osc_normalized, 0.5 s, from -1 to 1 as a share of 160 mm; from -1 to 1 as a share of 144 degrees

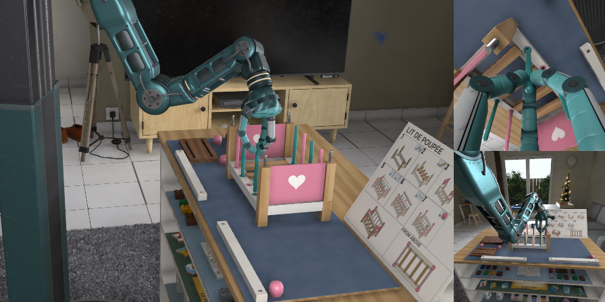R 490 -98 192, -2 1 -100, -61 79 2, 5, tips 0 -11 152, 9 5 152, -10 6 152. Base. Camera 466 -1671 795, -3 93 -36, 100 5 4

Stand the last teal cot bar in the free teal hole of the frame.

[0.009, -0.004, -0.041, 0.000, 0.000, 0.000, 1.00, 0.000, 0.000, 0.000, 0.000, 0.000, 0.000, 0.000, 0.000, 0.000, 0.000, 0.000, 0.000]
